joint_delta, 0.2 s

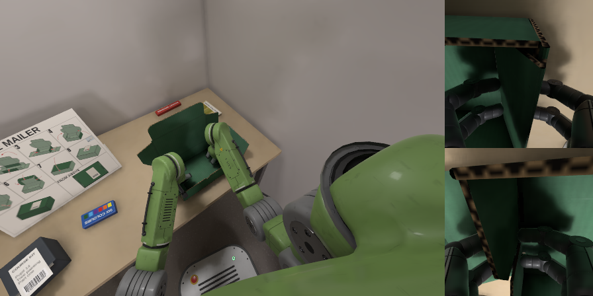R joints -3 -16 54 69 135 114 41, 531 -208 5, 24 -11 -96, -20 97 -16, 0, tips 18 -9 127, 18 6 125, -18 9 127, -18 -8 125. L joints -31 -13 41 86 123 127 86, 471 26 23, 29 7 -95, -24 97 -1, 30, tips 18 17 129, 18 -29 131, -18 -27 131, -18 20 129. Torso joints 676. Base. Camera 98 -31 713, 54 -24 -81, -41 -91 0

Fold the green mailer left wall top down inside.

R500502492498504489506500t500508494i500489494m500487493r500516489 L465467470553485419571484t500497499i500506497m500503497r500496499 B500500500
